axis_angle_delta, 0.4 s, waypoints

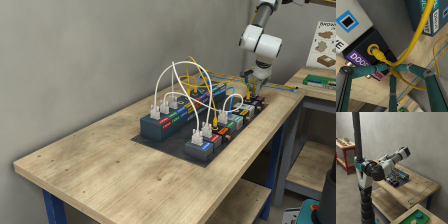R 431 9 76, 29 -55 -78, 30 -72 62, 19, tips 0 -19 200, 11 8 202, -12 9 202. Base. Camera 40 1240 532, 51 -75 -41, -82 -57 0

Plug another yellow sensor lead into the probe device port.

position: -0.1 0.3 -0.3; rotation: 0.91 0.41 0.04 13.5; gripper: 0.4; thumb: 0.0 0.0 0.0; index: -0.9 -0.2 -0.3; middle: 0.9 -0.3 -0.3
base: 0.0 0.0 0.0
